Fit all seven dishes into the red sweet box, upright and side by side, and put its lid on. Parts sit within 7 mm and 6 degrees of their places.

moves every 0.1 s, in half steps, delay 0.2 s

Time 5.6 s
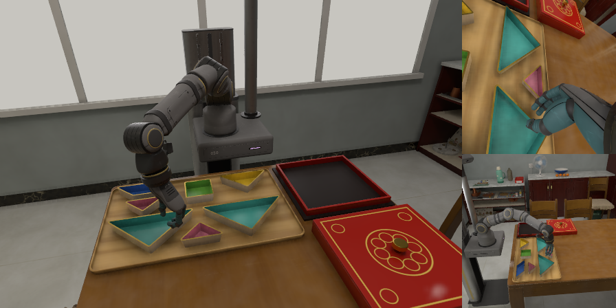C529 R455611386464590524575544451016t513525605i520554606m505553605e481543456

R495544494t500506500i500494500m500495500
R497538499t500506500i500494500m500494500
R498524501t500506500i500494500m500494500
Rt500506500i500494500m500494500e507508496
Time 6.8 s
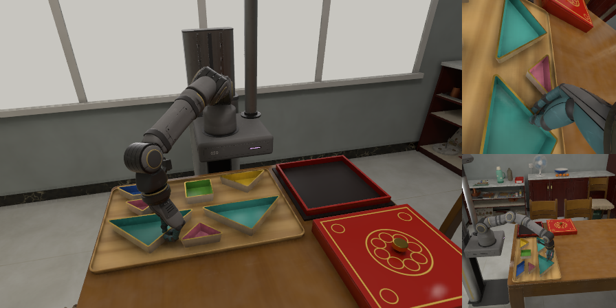C529 R454622385464590524576543451000t511533604i518544605m501545605e480549453

R500500500
hold
R500488500
R500468500
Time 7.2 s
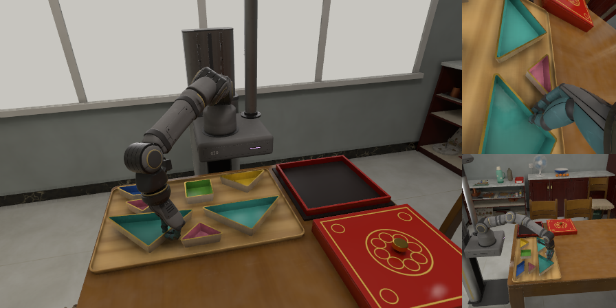C529 R454622385463590524575544451000t513533604i518544605m507545605e480550453

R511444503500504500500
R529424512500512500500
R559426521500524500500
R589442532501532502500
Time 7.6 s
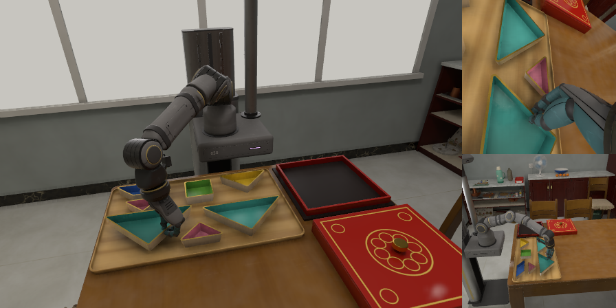C529 R454616385464590524575544450000t512533604i518544605m508545605e481545455

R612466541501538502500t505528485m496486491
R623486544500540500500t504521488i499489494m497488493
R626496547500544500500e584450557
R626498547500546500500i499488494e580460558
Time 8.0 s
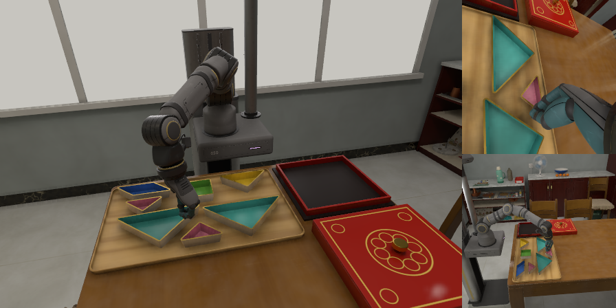C529 R467608389467590529566544439000t512540602i518541604m507543604e490536460

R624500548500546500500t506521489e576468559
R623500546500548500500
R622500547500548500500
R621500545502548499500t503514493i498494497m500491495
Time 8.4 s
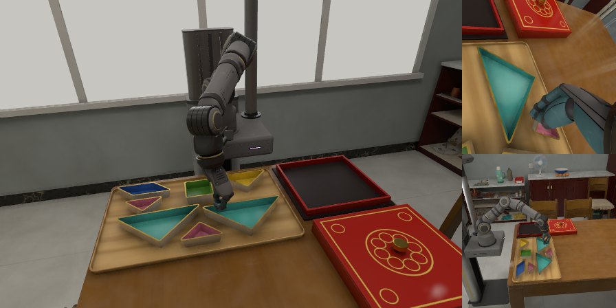C529 R488607397476590536548544424000t511541601i519540604m505543604e503528470

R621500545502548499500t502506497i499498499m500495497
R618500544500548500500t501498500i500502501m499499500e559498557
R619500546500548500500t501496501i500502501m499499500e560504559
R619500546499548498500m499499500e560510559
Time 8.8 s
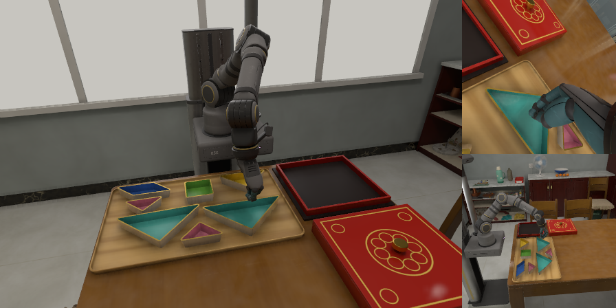C529 R511607406488590542523544413000t512540602i520541604m506544605e516525482

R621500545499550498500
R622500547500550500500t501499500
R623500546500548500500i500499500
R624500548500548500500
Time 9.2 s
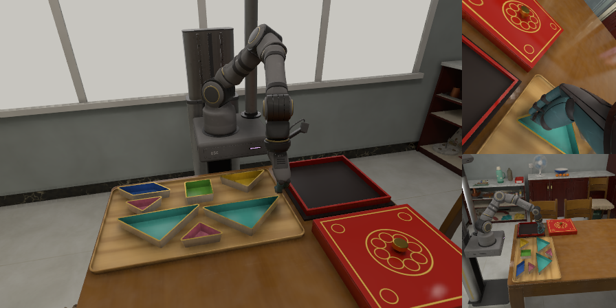C529 R529608413499590544501544410000t512538603i520543605m504544605e523526489

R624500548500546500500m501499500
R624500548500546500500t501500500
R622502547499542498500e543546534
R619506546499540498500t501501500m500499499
